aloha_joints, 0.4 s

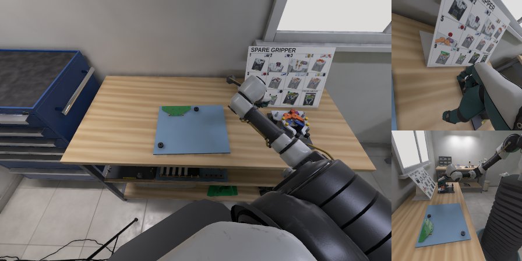R joints 1 44 101 6 -91 78, 393 -551 923, 1 -5 -100, 27 -96 5, 53, tips 15 0 124, 15 93 126, 6 44 74, -10 40 66, -22 39 60. Torso joints 400. Base. Head -31 53. Camera 59 -45 1494, 51 -31 -80, -52 -85 0
[0.014, 0.775, 1.761, 0.097, -1.590, 1.369, 0.55, 0.015, 0.000, 0.124, 0.015, 0.093, 0.126, 0.006, 0.044, 0.074, -0.010, 0.040, 0.066, -0.022, 0.039, 0.060, 0.400, 0.000, 0.000, 0.000, -0.548, 0.922]

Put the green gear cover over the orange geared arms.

[0.013, 0.776, 1.762, 0.098, -1.589, 1.371, 0.55, 0.015, 0.000, 0.125, 0.015, 0.093, 0.126, 0.006, 0.044, 0.075, -0.010, 0.040, 0.066, -0.022, 0.039, 0.060, 0.400, 0.000, 0.000, 0.225, -0.547, 0.922]
